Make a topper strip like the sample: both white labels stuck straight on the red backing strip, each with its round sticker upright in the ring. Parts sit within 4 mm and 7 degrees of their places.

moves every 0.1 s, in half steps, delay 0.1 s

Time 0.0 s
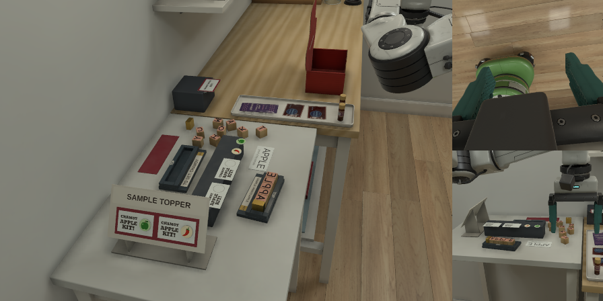C537 R611619492500600500522500598094e578576418

hold
B501500500
B505499500
B510498500
B514498500
B518498500
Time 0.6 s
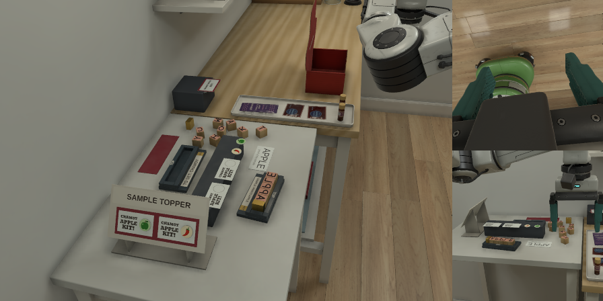C537 R607619494500600500522500598094e574576419

B522497501
B526496501
B530495500
B532495500
B534494501
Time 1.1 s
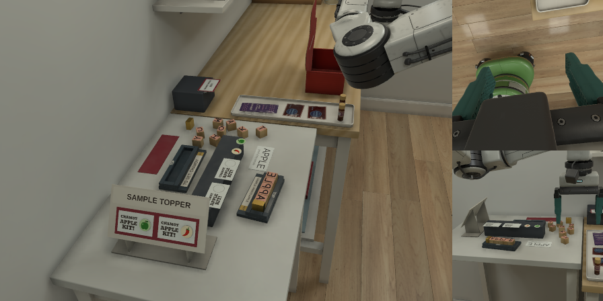C537 R592619499500600500522500598094e560576425

B536494501
B538494500
B538494500
B537495501
B537495501
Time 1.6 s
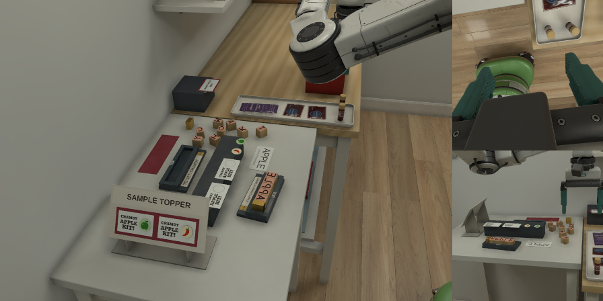C537 R573619507500600500522500598094e540576432

B536494500
B534494500
B531495500
B528496500
B525497501
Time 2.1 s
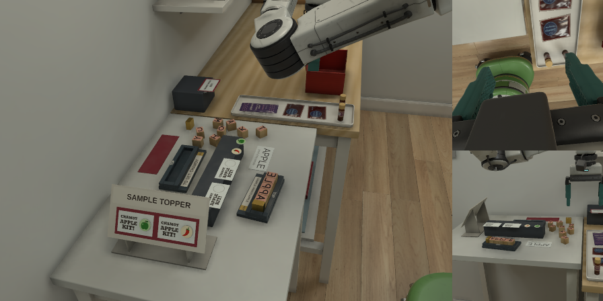C537 R555619513500600500522500598094e523576439

B521497501
B517497500
B513498500
B508499500
hold
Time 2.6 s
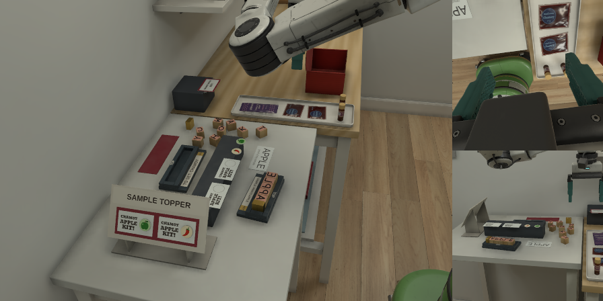C537 R547619516500600500521500598094e516576441

hold
hold
hold
R490506477494510502460e487480487
R477512454488522503460e476456476
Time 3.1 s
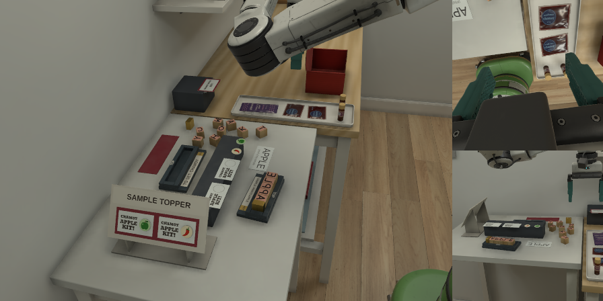C537 R546619514500600498524502597094e514574441

R469516438484528505460e468436468
R467518431481530507500e474440470
R465520429479532509500e478448470
R465520427479534509460e480444474
R465518427481534511460e484448473
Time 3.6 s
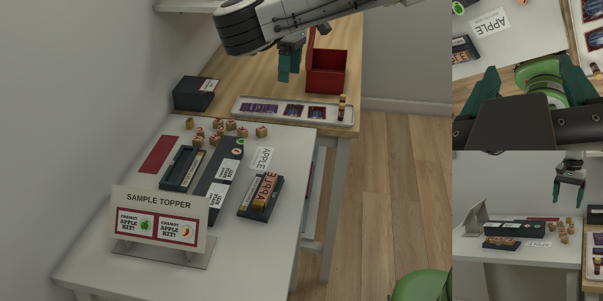C537 R537625497490598483550519585069e507559432

R463518427483532513460e490462471
R465518429483532513464e492470469
R465520429483532513500e494474469
R465518429485532515500e494472467
R465518429485532515500e496472470
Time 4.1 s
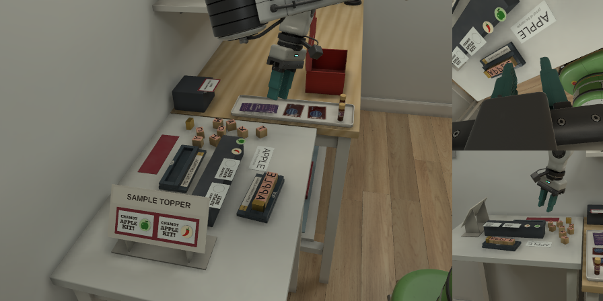C537 R527630478472593475568538563024e505551424

R465518427487532517500e498472470
R463518429487532517500e498472470
R465520429489532517500e501482460
R465520429491532519500e503488454
R465518427491532519500e503482456
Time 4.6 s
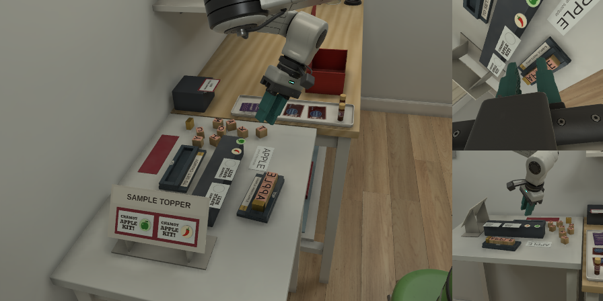C537 R518635459450584477575555536024e505545414

R465518429491532519500e502476468
R465520429493534520500
R463520427494534522500e512492447
R465518427496532522500e520502417
R467518429499532520500e534508398
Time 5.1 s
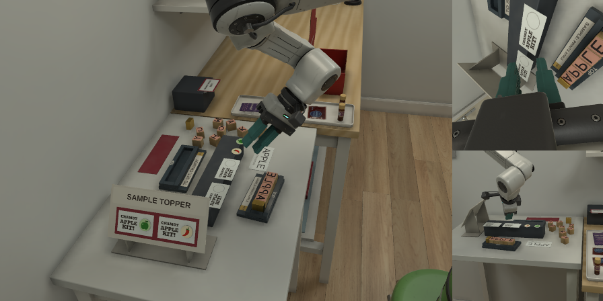C537 R508641439430571490571570509024e508541400

R469518436499530520500e547514381
R470516440501528518500e579526353
R470516440501528518500e617536330
R469516438503528518500e645536334
R469514438503528520500e650532363
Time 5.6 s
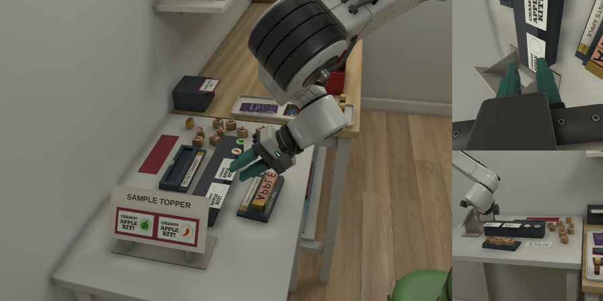C537 R500646423420559511558581493024e531548362

R470512442503528518500e638524398
R475512452503524514500e605516434
R486506473e554508470
hold
hold
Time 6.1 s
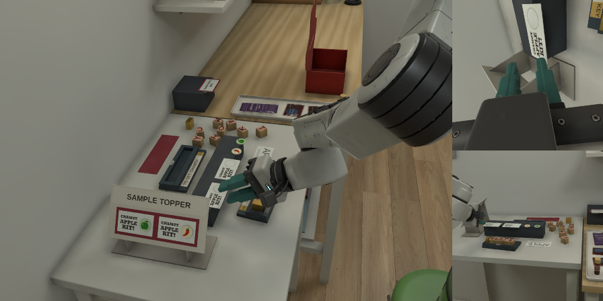C537 R495648413417550524548586486024e553552347

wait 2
R502516500502500504500e527530494
R504532500503498508500e555562490
R498536502501498508500e557568494
R486528505e542556501
R477520506500500502500e530542504
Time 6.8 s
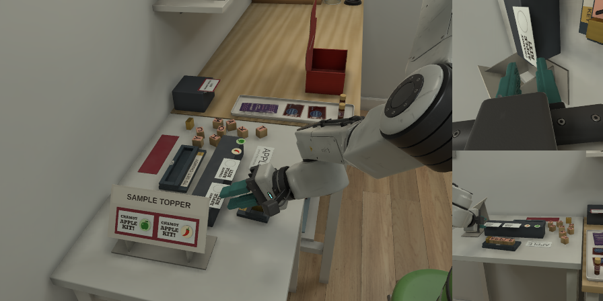C537 R494654414415546524544589487024e563564345

R477514506e520532505
R486506505e512518503
Re506506500
R500498500
hold
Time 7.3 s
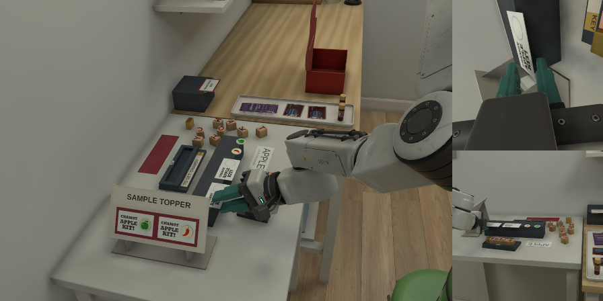C537 R491656415414546524544589487024e566569346

R500500500
R500500500502500500476
hold
R500498500500500500500
hold
hold
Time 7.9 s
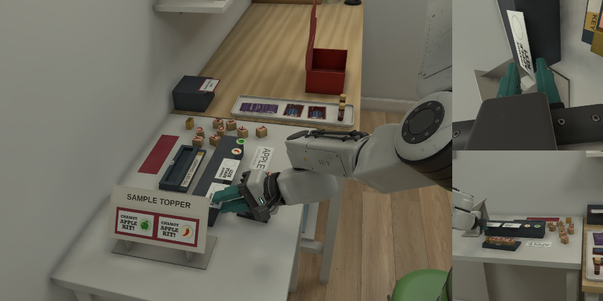C537 R490657415414546524544589488014e566569346

hold
hold
hold
R500496500496500502500
R500494500490500503500e498504502
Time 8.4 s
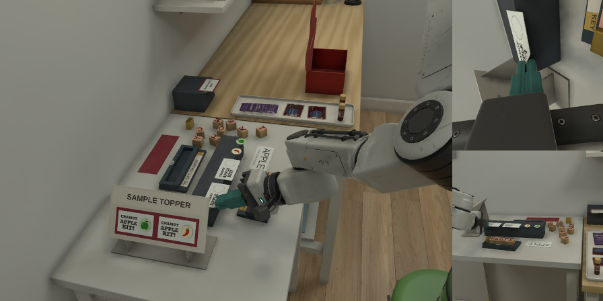C537 R491657415414546524544589487000e566568346

R500492500484500505500e502506502
R500490500481500507500e504508502
R498488500485500507500e504506502
R498488500492500505500e504504500
R500488500496500504500
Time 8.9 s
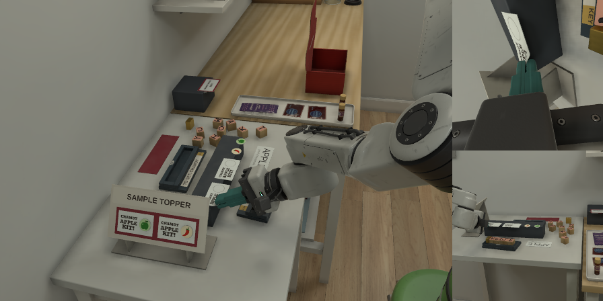C537 R490656415413546518541588475000e565570347

R500490500498500504500
R500490498498500504500
R502490498
R502490498502500502500
R502488498506500500500
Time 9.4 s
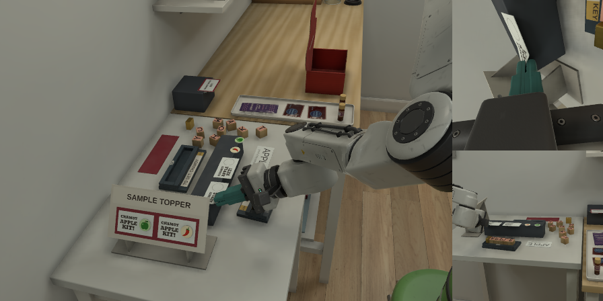C537 R490654415412545517540587472000e565569347

hold
hold
hold
R500500500
R498496502
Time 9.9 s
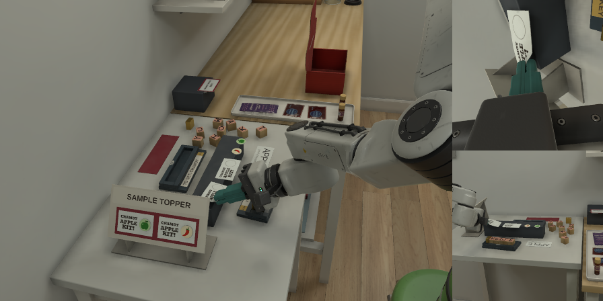C537 R490653415412545518540588474000e565569346

R489480511500500498500
R476464524498498494500
R457452541499498490500
R444450554499498488500
R437458564499500486500
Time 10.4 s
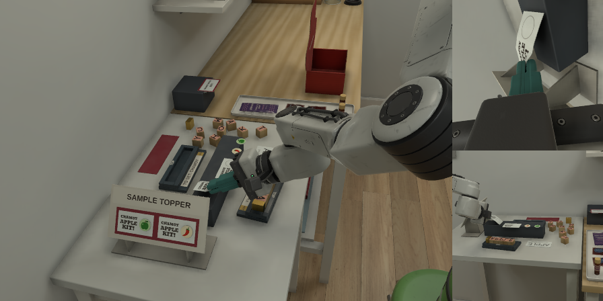C537 R484645421415549517544586474000e552561350

R435470569499498484500
R432484573501498484500e401468567
R432496575501498484500
R432506575501498484500
R434514575501496482500
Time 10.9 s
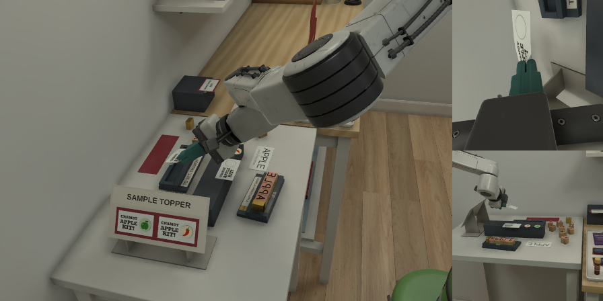C537 R466641440422561515557578475000e527554368

R434520573503496482500
R436526574503498484500
R437530572503498484500
R435536569505496484500
R436548557505496486500e465518596
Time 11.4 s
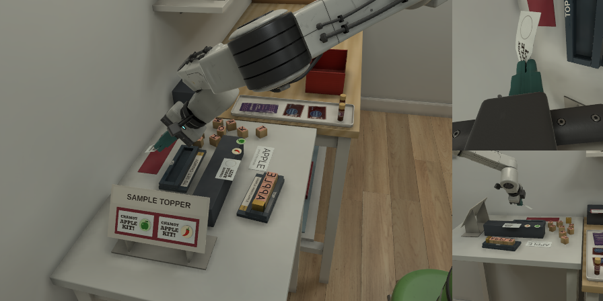C537 R449647460432572515569569478000e513555392

R443560544505498486500
R462562523503498490500
R485558507501498492500
R506546496497500492500
R517534493497500488500
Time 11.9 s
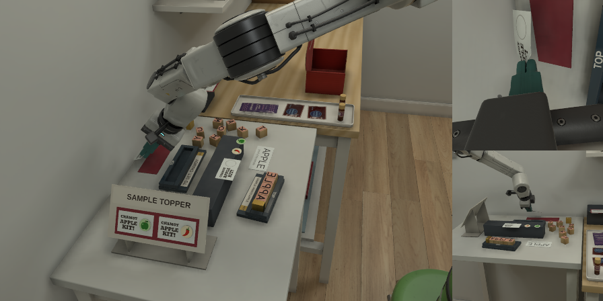C537 R438662468439578515576562482000e510563408

R519526493494500477500
R516520495492500469500
R508510499496500478500e495496520
hold
hold
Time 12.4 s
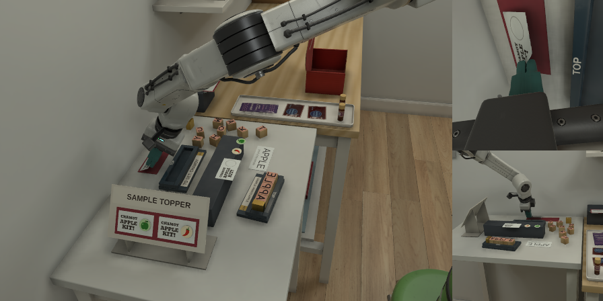C537 R442668467454588511586547479000e509562412

hold
hold
hold
R504504500498500500500
R506510500496500500500
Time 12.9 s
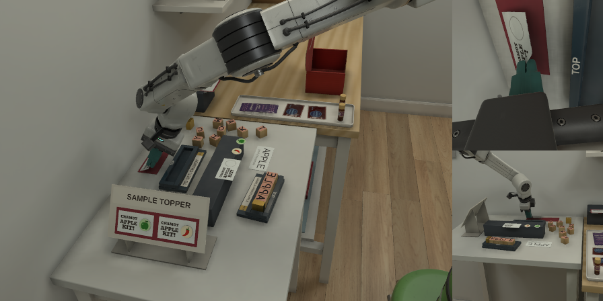C537 R442668467455588511586547479000e509562412

R504512500
R502510500498498498500
R502508500
R502506502
hold
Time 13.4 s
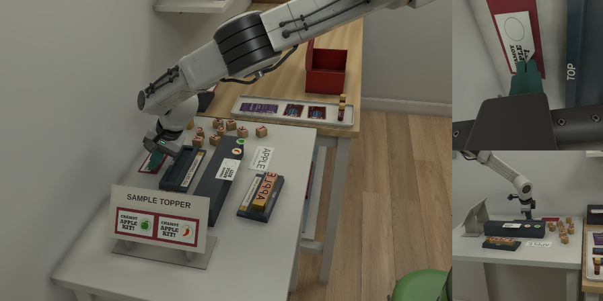C537 R443670467455589509587545479000e510564414

hold
R502502500500500500512
hold
hold
hold
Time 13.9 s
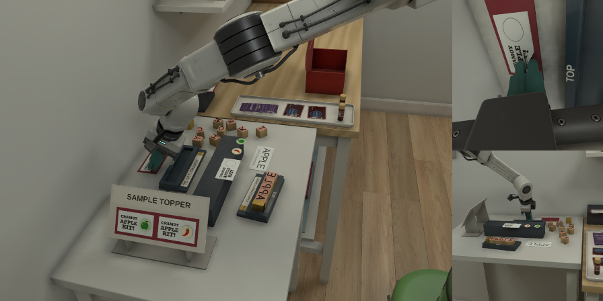C537 R443671467455589509586546479012e510564414

R502502500
hold
hold
R500500500502502500500
R500500500504502498500
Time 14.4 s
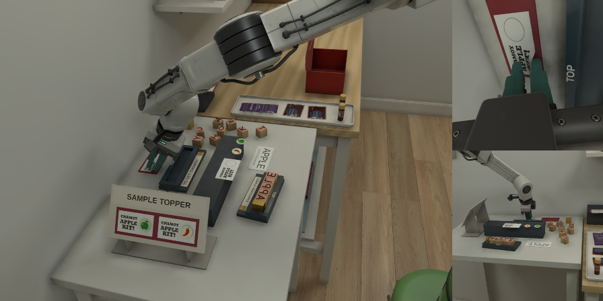C537 R443671467455589510586546479012e510564414

R500504500502502498500
R500508498
R500510500497500490500
R500510500494500477500
R500512500494500471500
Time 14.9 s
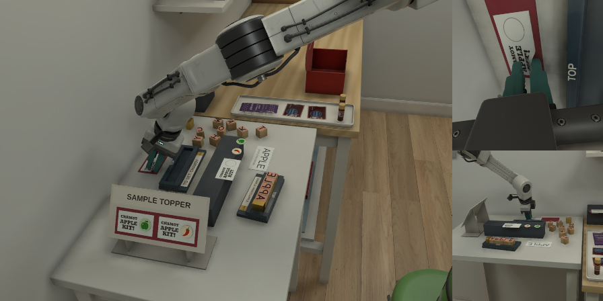C537 R442671467463592509590538478012e510567415

R502508500494500473500
R504490498495500484500
R504472502
R498470500
hold
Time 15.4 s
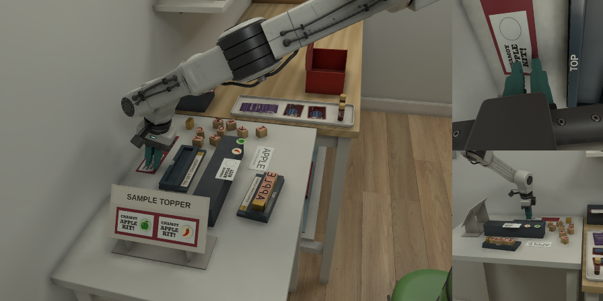C537 R443668467474597506594526477012e510567417

R500498500
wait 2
R465506536505506514500
R435512565508508527500
R452516553507506521500
R483514519
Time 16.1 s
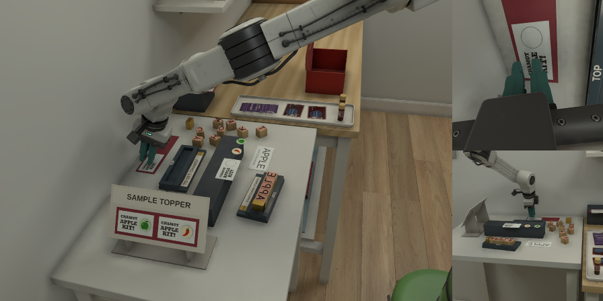C537 R436669474466594510590535475012e511570424

R496514500
R500510500500500502500
R504500500e496490500
R510490499
R527488494499500492500
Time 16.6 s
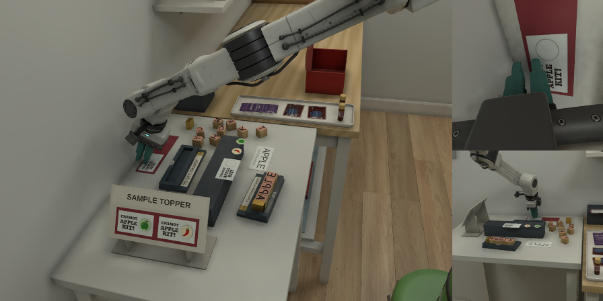C537 R434671476462592511588539474012e511571427

R541494487497500486500
R533506490497500490500
R512512495
R502514500
R500510500
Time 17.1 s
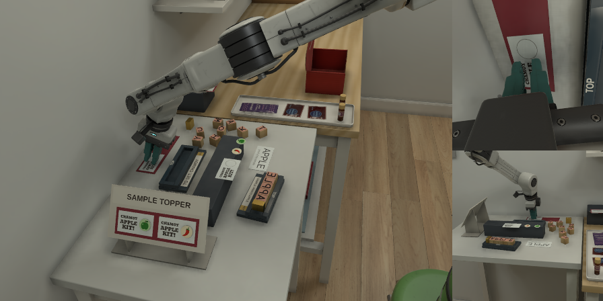C537 R440671474468594509591533474012e511570424

R500510500
hold
hold
R500494500500500500512
R500478500
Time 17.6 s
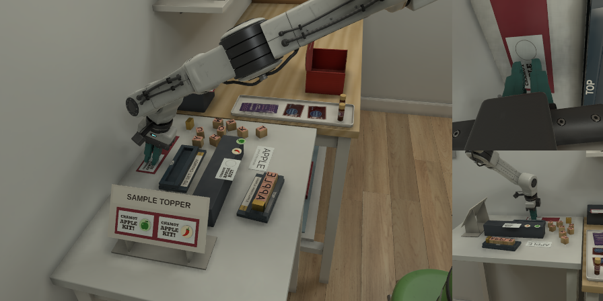C537 R440671474469595509591532474012e511570424

R498456498500500504500
R498440496501500508500
R511426487503500512500e480422444
R530418478505500516500
R553430466507500521500
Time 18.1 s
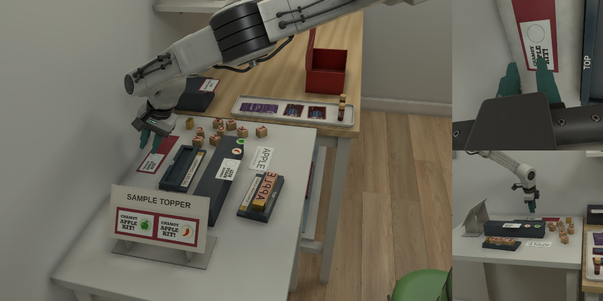C537 R443655471460591511588541475024e507553411

R573450457507500521500
R584470454507500521500
R588484452506500523500
R588492452506500525500
R586494452506500525500
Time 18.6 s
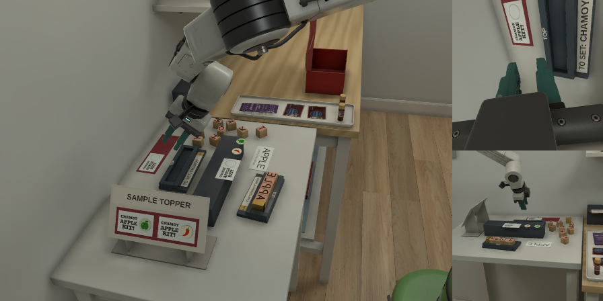C537 R464647459443580516577560478024e513546388

R586496452506500525500
R586498452506500525500
R588496452506500525500
R588494452506500525500
R586500452506500525500e589550430
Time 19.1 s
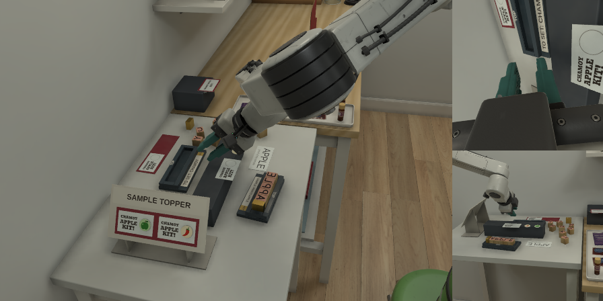C537 R487646446427565521562576482024e532559364

R582508454506500525500e593550441
R569516461506500523500e586546454
R552518470505500518500
R529514484
hold
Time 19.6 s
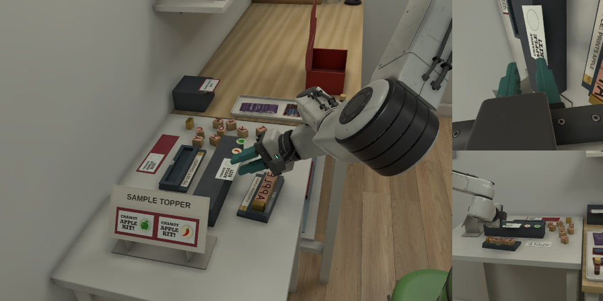C537 R503649437417550524548586486024e551569354

hold
R500500500500500500500
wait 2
R500516500502500504500
R498530502503500508500
R490530503501498508500
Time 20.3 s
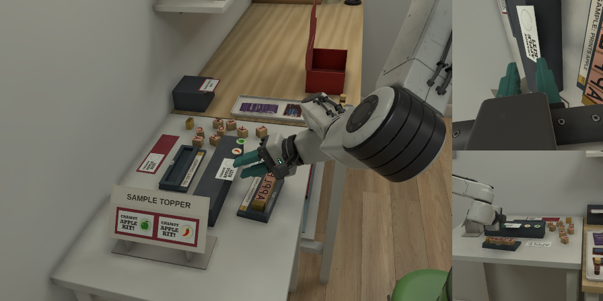C537 R503652437415547524546588487024e553573354

R484524505
R477518506500500502500
R477512506
R486504505
hold
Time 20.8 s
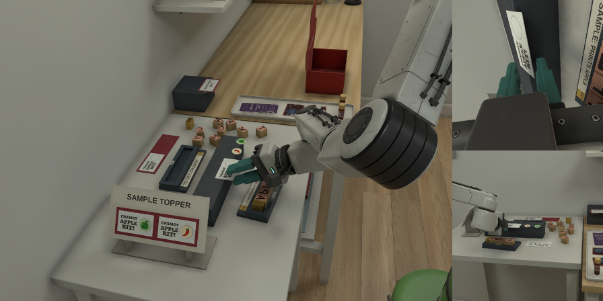C537 R498657438414546524544589488024e552577357

hold
R500500500
hold
R500500500500500500476
hold
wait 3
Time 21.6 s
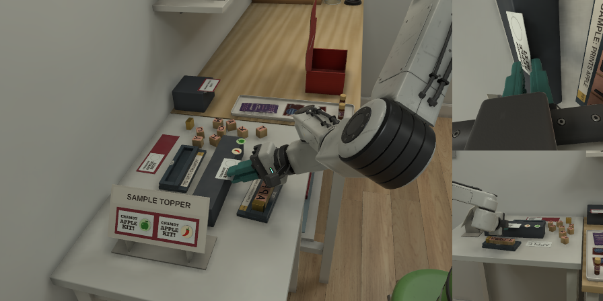C537 R498657438414546524544589488003e552577357

hold
R498498500496500502500
R498496500490500503500
R498494500484500505500
R498492500482500505500
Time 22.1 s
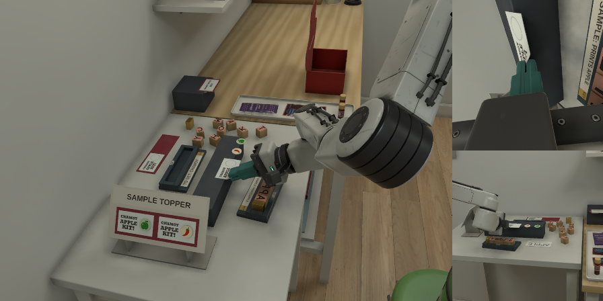C537 R498656438414546521543589482000e551577358

R496490500486500505500
R496490500490500505500
R496490500
R498490500496500504500
R498488500
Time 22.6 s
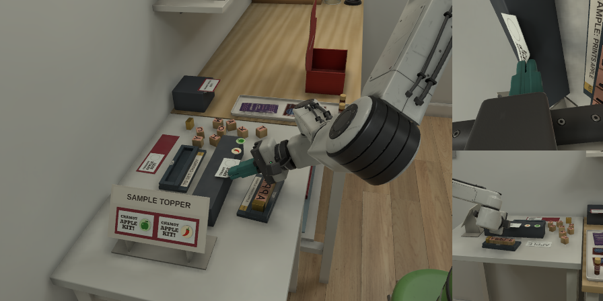C537 R498655438413546517541587473000e548577360

R498488500
R500486498
R500486498504498502500
R502486498506498502500
hold
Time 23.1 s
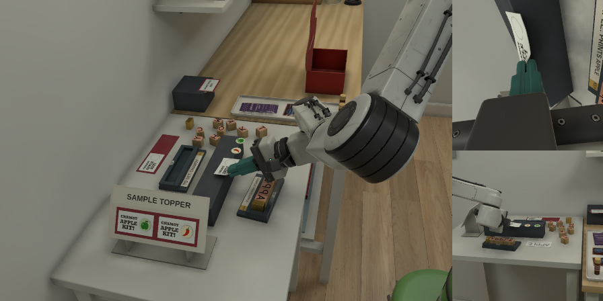C537 R497653438412545517540588474000e548576359

hold
hold
hold
R487482511500500498500
R472462522498500496500
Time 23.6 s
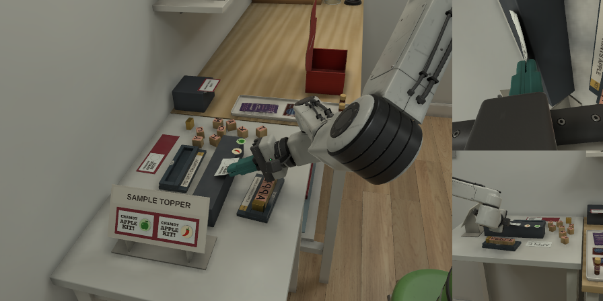C537 R496652439412545517541588475000e548576360

R455450539499500492500
R442450550499500488500
R433460559499500486500e429466545
R427472563499500486500e426468555
R427486569501500484500
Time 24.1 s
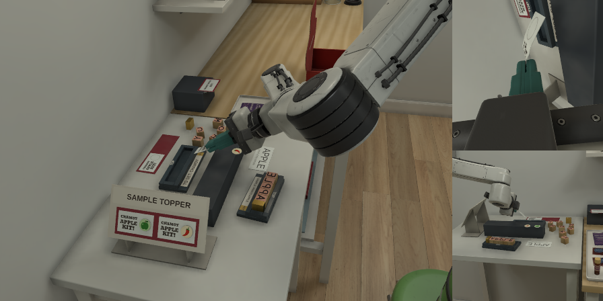C537 R481641452418554516549583473000e532568369

R427496569501500484500
R429508569501500484500
R429516569501500484500
R431524569503498482500
R431528569503498484500
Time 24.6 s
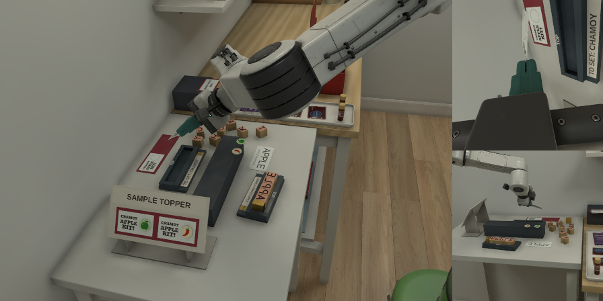C537 R462644471427566516562575475000e518566389

R433532567503498484500
R435536567503498484500e469500590
R439544564505498484500
R448552558505498486500
R467558536503500488500
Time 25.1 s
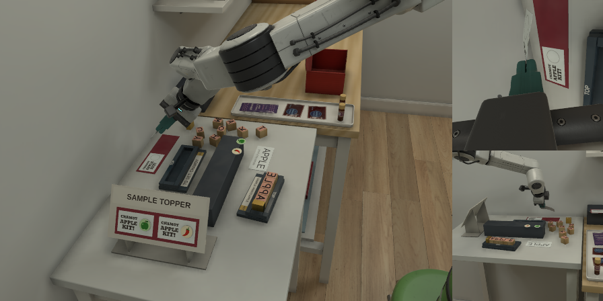C537 R445655489437575517572566479000e512569413

R487558515499500492500
R504546498497500492500
R516532495497500486500
R519524493494500477500
R516522495492500471500
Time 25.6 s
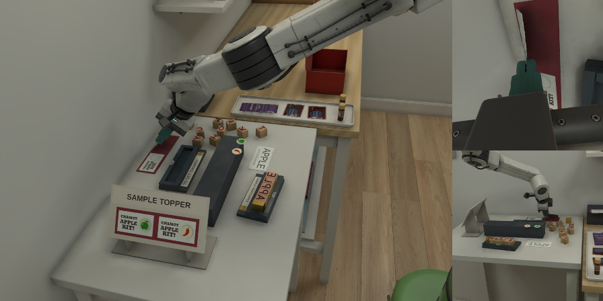C537 R446666490447583515580555477000e512573421

R508512497495500480500e497496520
R504504498
hold
hold
R504504500498500500500
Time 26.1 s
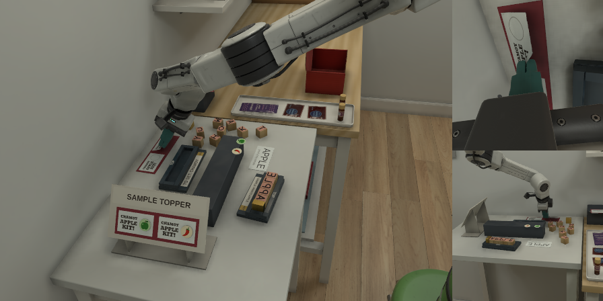C537 R447668490454588513585547476000e512572423

R506508500494498498500
R506510500
R504508500
R502508498
R500506500
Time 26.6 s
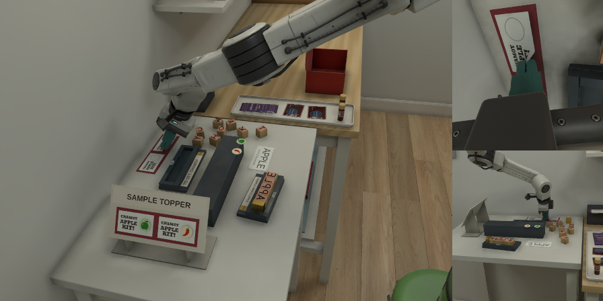C537 R448670490455589510586546476000e513573425

hold
hold
R500502500500500498512
hold
hold
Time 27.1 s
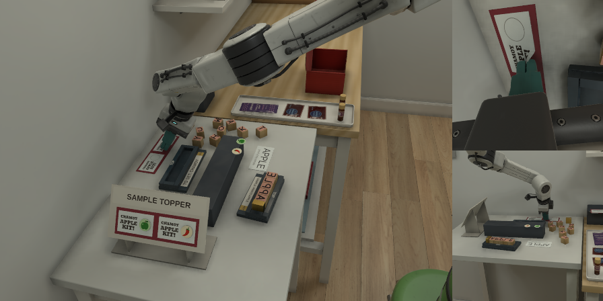C537 R448670490456589510586545476000e513573425

hold
hold
hold
hold
R502500500502502500500
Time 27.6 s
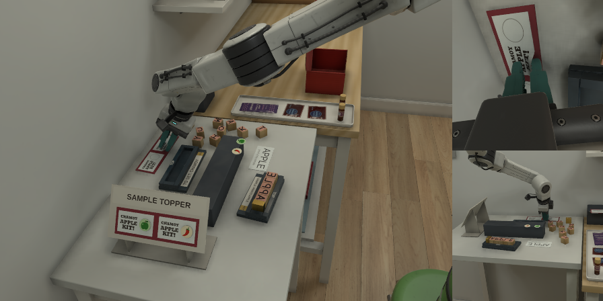C537 R448671490456589510586545476012e513574426

hold
R500506500502502500500
R500510500500500498500
R500512498497500488500
R500512500494500477500
